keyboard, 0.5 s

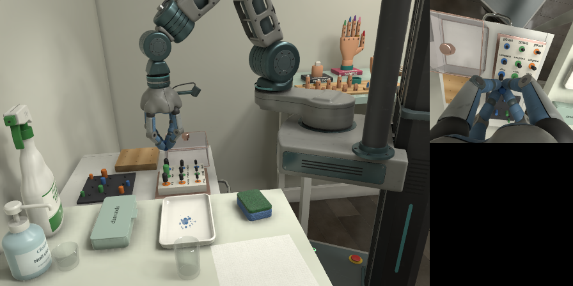R -154 367 871, 0 100 0, -50 0 -87, 9, tips 0 -12 157, 15 0 157, 0 15 157, -13 0 157. Base. Camera 485, -2 40 92, 100 4 0

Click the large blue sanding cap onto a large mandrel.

> a3 f28 w1 x9
